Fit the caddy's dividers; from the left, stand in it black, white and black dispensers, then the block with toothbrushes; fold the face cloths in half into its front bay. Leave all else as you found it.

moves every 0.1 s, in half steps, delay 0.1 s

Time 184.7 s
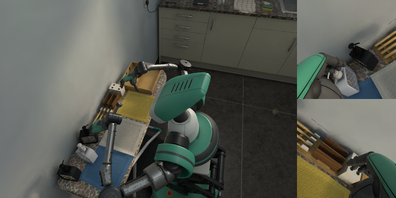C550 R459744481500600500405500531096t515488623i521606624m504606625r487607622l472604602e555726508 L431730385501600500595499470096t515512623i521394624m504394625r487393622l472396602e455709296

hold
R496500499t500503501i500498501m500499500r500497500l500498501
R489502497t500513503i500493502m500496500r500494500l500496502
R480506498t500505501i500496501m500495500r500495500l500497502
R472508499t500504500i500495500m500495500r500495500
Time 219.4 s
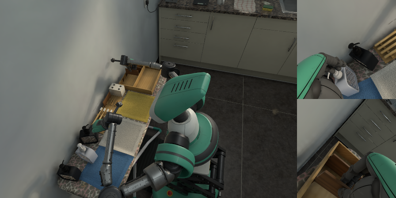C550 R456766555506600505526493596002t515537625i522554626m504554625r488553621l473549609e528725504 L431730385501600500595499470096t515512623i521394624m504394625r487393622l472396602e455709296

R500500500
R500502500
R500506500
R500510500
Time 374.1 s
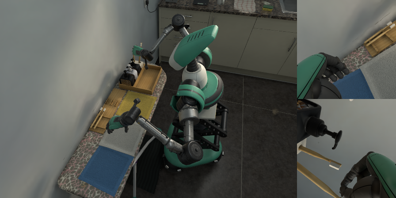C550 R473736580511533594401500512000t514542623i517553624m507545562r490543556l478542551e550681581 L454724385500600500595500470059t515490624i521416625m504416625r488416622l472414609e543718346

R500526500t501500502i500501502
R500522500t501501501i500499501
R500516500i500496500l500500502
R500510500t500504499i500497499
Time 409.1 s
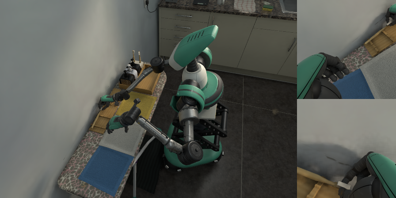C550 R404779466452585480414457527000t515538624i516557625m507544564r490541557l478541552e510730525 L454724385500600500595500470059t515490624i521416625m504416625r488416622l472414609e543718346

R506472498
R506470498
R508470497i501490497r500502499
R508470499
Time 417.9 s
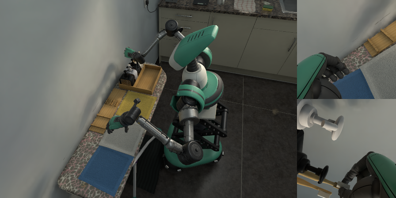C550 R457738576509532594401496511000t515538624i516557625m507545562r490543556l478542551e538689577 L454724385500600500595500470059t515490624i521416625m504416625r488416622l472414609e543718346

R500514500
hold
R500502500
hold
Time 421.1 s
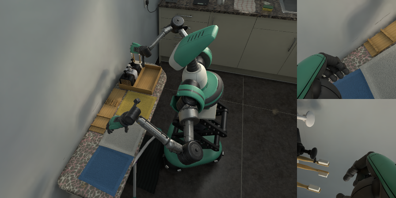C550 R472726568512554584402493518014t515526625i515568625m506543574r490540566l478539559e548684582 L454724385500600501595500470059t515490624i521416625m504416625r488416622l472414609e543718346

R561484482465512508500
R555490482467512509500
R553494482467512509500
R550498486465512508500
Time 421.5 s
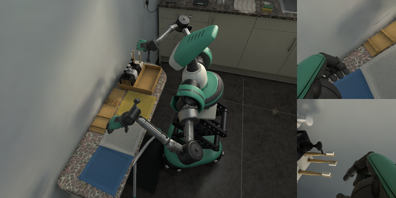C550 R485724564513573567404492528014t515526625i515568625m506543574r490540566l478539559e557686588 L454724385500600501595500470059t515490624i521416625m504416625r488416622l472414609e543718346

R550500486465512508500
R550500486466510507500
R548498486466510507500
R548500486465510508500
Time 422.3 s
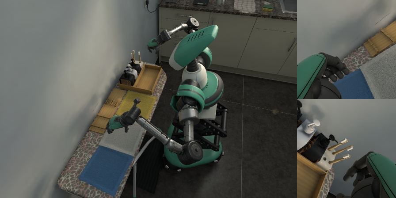C550 R506724555508597522410498544014t515526625i515568625m506543574r490540566l478539559e580697596 L454724385500600501595500470059t515490624i521416625m504416625r488416622l472414609e543718346

R517500494486504502500
R508500497
hold
hold
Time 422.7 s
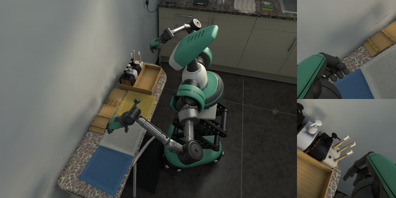C550 R508724554507598516411499546014t515526625i515568625m506543574r490540566l478539559e583698596 L454724385500600500595500470059t515490624i521416625m504416625r488416622l472414609e543718346

hold
B500497500
B500493500
B500488500
B500483500
B500477500
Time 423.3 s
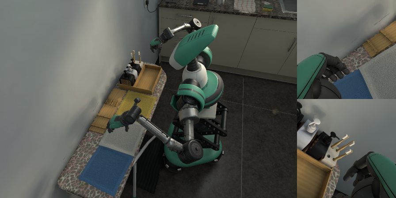C550 R509724558508598516411499546014t515526625i515568625m506543574r490540566l478539559e584698600 L455724388500600501595500470059t515490624i521416625m504416625r488416622l472414609e544718350

B500472500
B500468500
B500463500
B500458500
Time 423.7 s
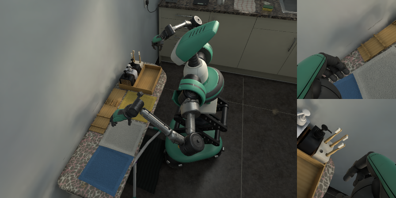C550 R512724569508598516411499546014t515526625i515568625m506543574r490540566l478539559e588698613 L459724400500600501595500470059t515490624i521416625m504416625r488416622l472414609e548718363

B500454500
B500450500
B500446500
B500443500
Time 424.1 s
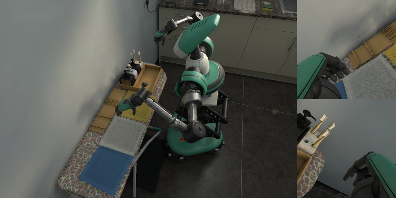C550 R518724588508598516411499546014t515526625i515568625m506543574r490540566l478539559e594698633 L465724419500600501595500470059t515490624i521416625m504416625r488416622l472414609e555718383

B500440499
B500437499
B500435500
B500433500
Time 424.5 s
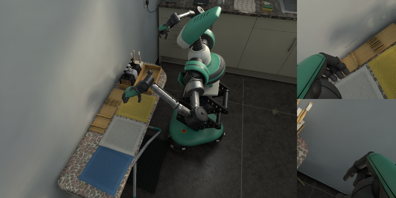C550 R525724609508598516411499546014t515526625i515568625m506543574r490540566l478539559e600698651 L471724440500600501595500470059t515490624i521416625m504416625r488416622l472414609e560718401

B500431500
B500430500
B500429500
B500428500
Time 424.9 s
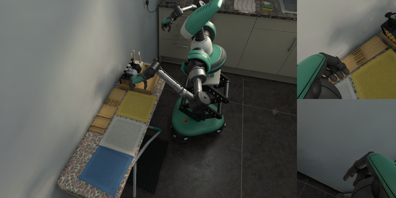C550 R534724636508598516411499546014t515526625i515568625m506543574r490540566l478539559e609698678 L480724467500600501595500470059t515490624i521416625m504416625r488416622l472414609e569718428

B500428500
B500429499
B500429499
B500430500
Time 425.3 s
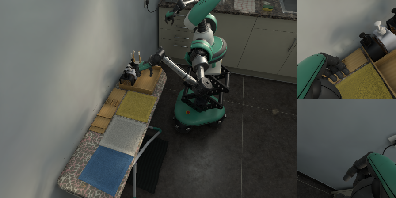C550 R543725665508598516411499546014t515526625i515568625m506543574r490540566l478539559e618698707 L489724496500600500595500469059t515490624i521416625m504416625r488416622l472414609e578718457

B500432500
B500434500
B500435500
B500438500
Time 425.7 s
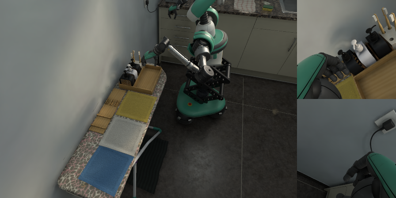C550 R553725696508598516411499546014t515526625i515568625m506543574r490540566l478539559e629698740 L499724526500600500595500469059t515490624i521416625m504416625r488416622l472414609e589718490

B500441499
B500445500
B500448500
B500452500
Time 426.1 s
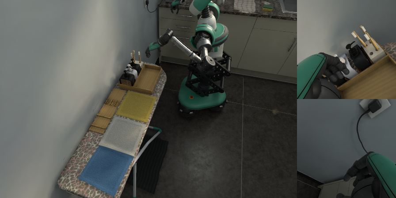C550 R560725717508598516411499546014t515526625i515568625m506543574r490540566l478539559e635698758 L506724547500600500595500469059t515490624i521416625m504416625r488416622l472414609e594718508

B500455500
B500460500
B500464500
B500469500
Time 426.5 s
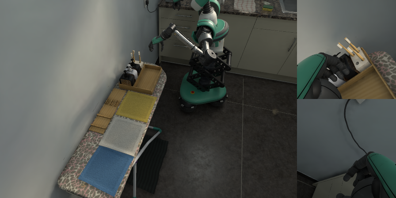C550 R566725736507598516411499546014t515526625i515568625m506543574r490540566l478539559e642698779 L512724567500600500595500469059t515490624i521416625m504416625r488416622l472414609e601718529

B500474500
B500480500
B500484500
B500489500
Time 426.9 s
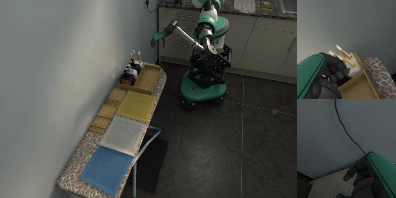C550 R569725746507598516411499546014t515526625i515568625m506543574r490540566l478539559e644698788 L515724577500600500595500469059t515490624i521416625m504416625r488416622l472414609e604718538

hold
hold
hold
hold
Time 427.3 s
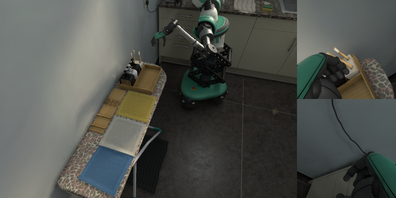C550 R570725748508598516411499546014t515526625i515568625m506543574r490540566l478539559e645698789 L516724579500600500595500469059t515490624i521416625m504416625r488416622l472414609e604718539

hold
L504500520
L508504537500498500500
L513506557500496500500
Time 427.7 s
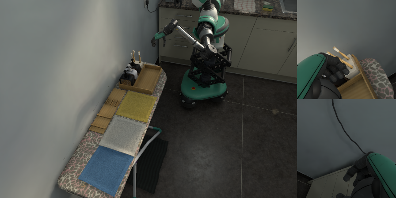C550 R570725748508598516411499546014t515526625i515568625m506543574r490540566l478539559e645698789 L516724580500600500595500469059t515490624i521416625m504416625r488416622l472414609e604718539

L515508571500494500500
L518508585500494500500
L518510591500494500500
L518510593500494500500
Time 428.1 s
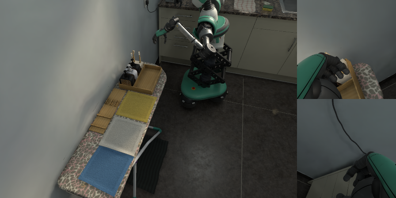C550 R570724748508598516411499546014t515526625i515568625m506543574r490540566l478539559e645698789 L519726594500600500596500473059t515490624i521416625m504416625r488416622l472414609e601716539

L518510593500494500500
L521510594500494500500
L519512595500494500500
L518512593500494500500
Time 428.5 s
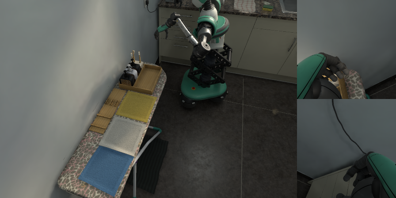C550 R570724748508598516411499546014t515526625i515568625m506543574r490540566l478539559e645698789 L523728613500600500597500477059t515490624i521416625m504416625r488416622l472414609e590713542

L518510593502494499500
L520510592502494499500e412474546
L520510592500494500500e411472557
L518508587500494500500e419474561
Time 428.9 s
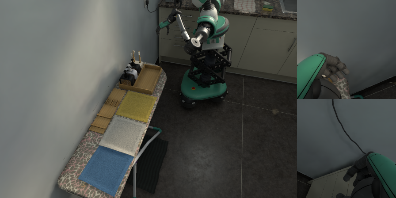C550 R570724748508598516411499546014t515526625i515568625m506543574r490540566l478539559e645698789 L527731635500600500598500483059t515490624i521416625m504416625r488416622l472414609e568707553

L516510579500494500500e427476566
L513506565
L511504547500496500500
L506502525
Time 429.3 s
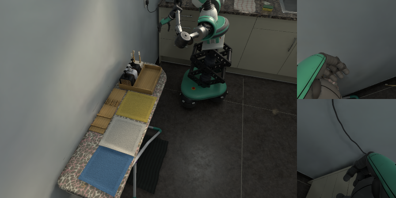C550 R570725748508598516411499546014t515526625i515568625m506543574r490540566l478539559e645699789 L530733649500600499599500486059t515490624i521416625m504416625r488416622l472414609e557703562

hold
hold
hold
hold
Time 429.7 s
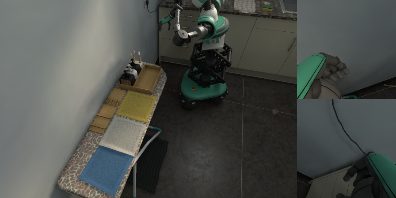C550 R570724748508598516411499546014t515526625i515568625m506543574r490540566l478539559e645699789 L531733653500600499599500487059t515490624i521416625m504416625r488416622l472414609e554702566

hold
R500500500
R496500499
R491502497498500501500
R484504495496500499500
R479506494494498500500
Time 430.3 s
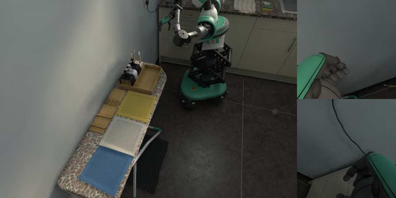C550 R569725747507599515411499546014t515526625i515568625m506543574r490540566l478539559e644698789 L531733653500600500599500487059t515490624i521416625m504416625r488416622l472414609e554702566

R475510494494498500500e479506501
R470512493494498500500e473510501
R465516489492500501500e466512501
R458518487490498501500e466514501
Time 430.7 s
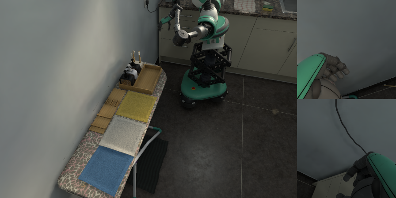C550 R564727746508599511411502545014t515526625i515568625m506543574r490540566l478539559e640699789 L531733653500600500599500487059t515490624i521416625m504416625r488416622l472414609e554702566

R455522485487498500500e465518501
R452526482485498501500e465520501
R449532479484500501500e461530498
R446538478481500500500e457540497
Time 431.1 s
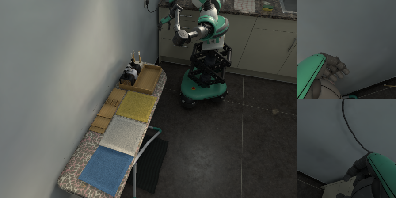C550 R554731743508600503411506544014t515526625i515568625m506543574r490540566l478539559e632702789 L531733653500600500599500487059t515490624i521416625m504416625r488416622l472414609e554702566

R444542476479502501500e458542495
R445552474477502499500e460548492
R444556472475504500500e463556491
R444564472472506499500e467564490
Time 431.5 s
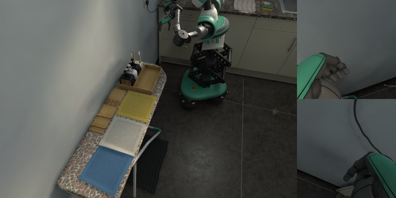C550 R541742736509599486411514544014t515526625i515568625m506543574r490540566l478539559e620714787 L531733653500600500599500487059t515490624i521416625m504416625r488416622l472414609e554702566

R447572473470508499500e472572486
R451578474470510497500e477578482
R456586475469512496500e484584478
R461594477466516494500e491588473
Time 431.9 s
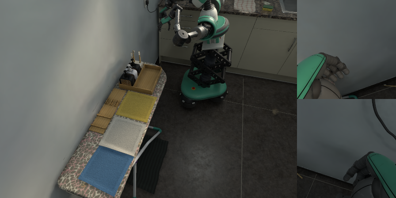C550 R530757730510593465414526545014t515526625i515568625m506543574r490540566l478539559e615730783 L531733653500600500599500487059t515490624i521416625m504416625r488416622l472414609e554702566

R468602481466518492500e501590470
R476610485468522492500e508592468
R485616488469526489500e517590463
R495624491470528487500e527590460
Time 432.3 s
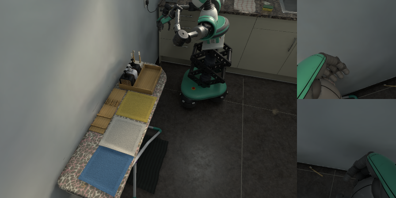C550 R524779725509581442423542548014t515526625i515568625m506543574r490540566l478539559e616749776 L531733653500600500599500487059t515490624i521416625m504416625r488416622l472414609e554702566

R506630494470530487500e536584456
R519638494472532484500e544580454
R530640496475534481500e549574450
R543642496476534478500e553568449
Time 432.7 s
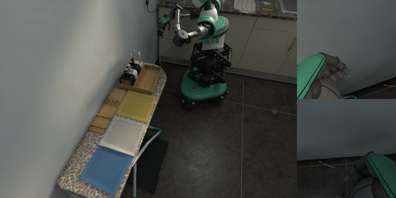C550 R525803724504568427437559551014t515526625i515568625m506543574r490540566l478539559e622762769 L531733653500600500599500487059t515490624i521416625m504416625r488416622l472414609e554702566

R555642494478534478500e556560448
R565638493480536477500e561552448
R575634490484536476500e561544448
R583628489486534475500e561538450
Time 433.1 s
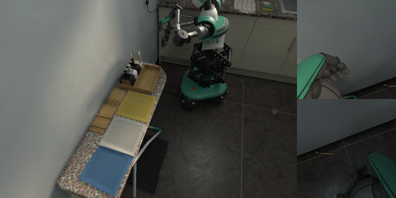C550 R538835722493554416465577553014t515526625i515568625m506543574r490540566l478539559e636777755 L531733653500600500599500487059t515490624i521416625m504416625r488416622l472414609e554702566

R589618488488532477500e558530453
R592608484488530477500e557524456
R589596483491528478500e551518458
R585584484493526479500e546512462
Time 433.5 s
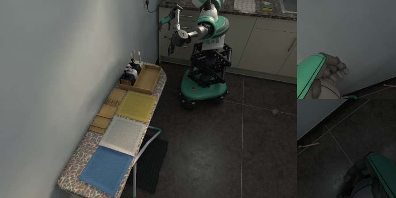C550 R556859719482548414491586550014t515526625i515568625m506543574r490540566l478539559e648782746 L531733653500600500599500487059t515490624i521416625m504416625r488416622l472414609e554702566

R580572486494522483500e542508467
R571558487495518485500e535506472
R559546487498514486500e529504478
R544532492499510490500e520502485
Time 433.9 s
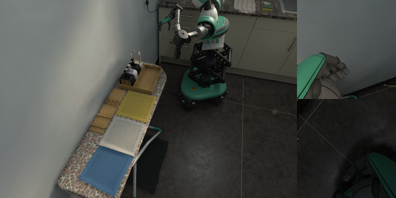C550 R571872716476547415507588546014t515526625i515568625m506543574r490540566l478539559e654783741 L531733653500600500599500487059t515490624i521416625m504416625r488416622l472414609e554702566

R530520494498506494500e513500489
R516510497499504498500
hold
hold
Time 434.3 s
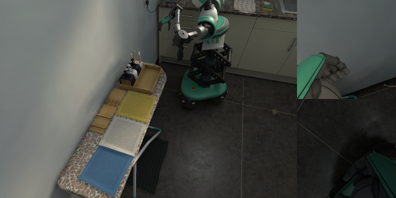C550 R577877715473547416514588545014t515526625i515568625m506543574r490540566l478539559e657783738 L531733653500600500599500487059t515490624i521416625m504416625r488416622l472414609e554702566

hold
hold
L499500503502500499500
L496504508504500499500
L494506513505502496500e494512506
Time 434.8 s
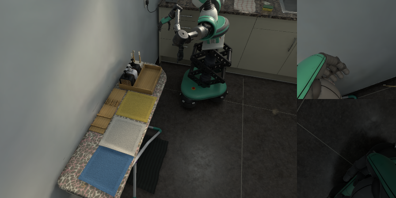C550 R577877715473547416514588545014t515526625i515568625m506543574r490540566l478539559e657783738 L530733653500600501599500487059t515490624i521416625m504416625r488416622l472414609e554703566

L490510520506502494500e487518513
L485514526508500493500e484520516
L483518533512500492500e483526518
L481522538513500489500e482532516
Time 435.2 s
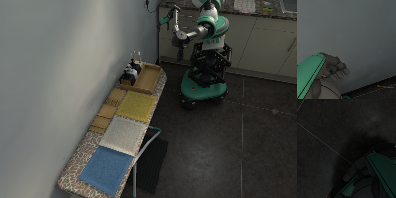C550 R577877715473547416514588545014t515526625i515568625m506543574r490540566l478539559e657784738 L528736659506600506599495486059t515490624i521416625m504416625r488416622l472414609e551707569

L480526540515500489500e482536523
L477532544516498486500e482546523
L476538548520496483500e483554525
L474546549521494480500e487560523
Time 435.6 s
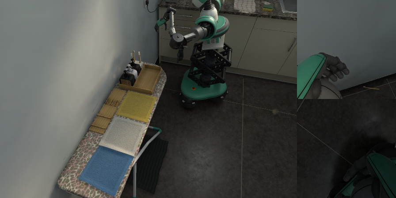C550 R577877715473547416514588545014t515526625i515568625m506543574r490540566l478539559e657783738 L524742667515598516598488486059t515490624i521416625m504416625r488416622l472414609e548713572

L472554549523494480500e491568524
L470560548524492477500e497576524
L470570544525488475500e504582526
L471578539525484475500e513586525
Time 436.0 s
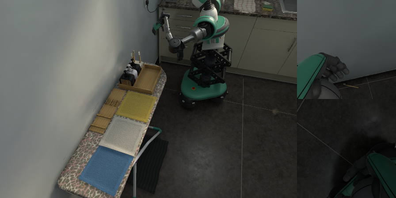C550 R577877715473547416514588545014t515526625i515568625m506543574r490540566l478539559e657783738 L519753678529590533596474488059t515490624i521416625m504416625r488416622l472414609e546727578

L471590535523480473500e521590525
L473602528522478472500e529592524
L478614518522474470500e540594520
L484624508519472468500e550592517
